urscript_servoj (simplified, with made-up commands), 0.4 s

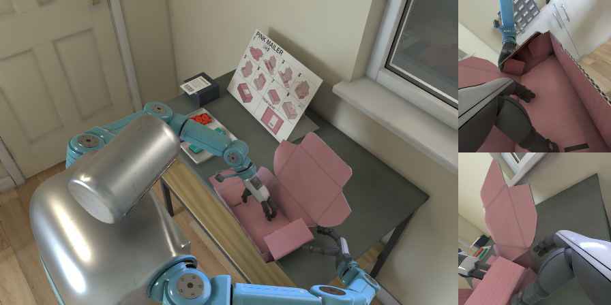R joints 86 40 -132 59 -149 -53 -40, 545 -190 56, -31 92 -25, 93 25 -26, 88, tips 15 -5 125, 21 99 125, 5 99 125. L joints 77 28 -92 86 88 -41 -27, 497 25 16, 1 -2 -100, -20 98 -2, 95, tips 16 7 123, 22 -103 125, 4 -104 125. Torso joints 285. Base. Camera -59 -551 1173, 41 54 -74, 80 -61 0
right: servoj([1.5046, 0.6954, -2.3087, 1.0235, -2.6028, -0.9272, -0.7037])
right: rq_move(20)
right: set_thumb([0.015, -0.005, 0.125])
right: set_index([0.021, 0.099, 0.125])
right: set_middle([0.005, 0.099, 0.125])
left: servoj([1.3390, 0.4818, -1.5999, 1.4925, 1.5333, -0.7235, -0.4696])
left: rq_move(2)
left: set_thumb([0.016, 0.007, 0.123])
left: set_index([0.022, -0.103, 0.125])
left: set_middle([0.004, -0.104, 0.125])
set_torso([0.285])
set_base([0.000, 0.000, 0.0000])

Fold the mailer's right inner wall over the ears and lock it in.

right: servoj([1.5079, 0.6877, -2.3098, 1.0730, -2.5861, -0.9263, -0.6527])
right: rq_move(19)
right: set_index([0.021, 0.098, 0.125])
left: servoj([1.3313, 0.4770, -1.6044, 1.4804, 1.5347, -0.7242, -0.4788])
left: rq_move(7)
left: set_thumb([0.015, 0.006, 0.123])
left: set_index([0.022, -0.103, 0.126])
left: set_middle([0.004, -0.103, 0.126])
set_base([0.000, 0.000, -0.0002])
